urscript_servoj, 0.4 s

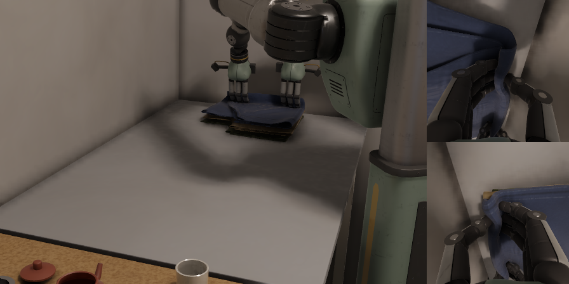R joints 104 -5 -127 56 -66 23 7, 679 -36 843, 15 -9 -98, -81 56 -17, 14, tips 0 -18 144, 23 10 147, 0 14 147, -23 11 147. L joints 100 11 -125 52 -48 22 -68, 769 113 841, 28 -18 -94, 81 -48 34, 14, tips 0 19 143, 23 -8 147, 0 -12 147, -23 -11 147. Torso joints 642. Base. Camera -1022 703 1311, 91 -25 -32, -26 -97 3
servoj([1.8208, -0.0867, -2.2146, 0.9718, -1.1519, 0.3952, 0.1268]) # right
rq_move(226) # right
set_thumb([0.000, -0.018, 0.144]) # right
set_index([0.023, 0.010, 0.147]) # right
set_middle([0.000, 0.014, 0.147]) # right
set_ring([-0.023, 0.011, 0.147]) # right
servoj([1.7534, 0.1899, -2.1819, 0.9151, -0.8369, 0.3907, -1.1871]) # left
rq_move(228) # left
set_thumb([0.000, 0.019, 0.143]) # left
set_index([0.023, -0.008, 0.147]) # left
set_middle([0.000, -0.012, 0.147]) # left
set_ring([-0.023, -0.011, 0.147]) # left
set_torso([0.642])
set_base([0.000, 0.000, 0.0000])

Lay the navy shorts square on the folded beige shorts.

servoj([1.8183, -0.0908, -2.2171, 0.9648, -1.1515, 0.3980, 0.1249]) # right
rq_move(62) # right
set_thumb([0.000, -0.053, 0.145]) # right
set_index([0.023, 0.058, 0.145]) # right
set_middle([0.000, 0.061, 0.144]) # right
set_ring([-0.023, 0.059, 0.145]) # right
servoj([1.7508, 0.1904, -2.1829, 0.9130, -0.8358, 0.3922, -1.1888]) # left
rq_move(57) # left
set_thumb([0.000, 0.053, 0.145]) # left
set_index([0.023, -0.062, 0.144]) # left
set_middle([0.000, -0.064, 0.143]) # left
set_ring([-0.023, -0.062, 0.144]) # left
set_base([0.000, 0.000, -0.0006])
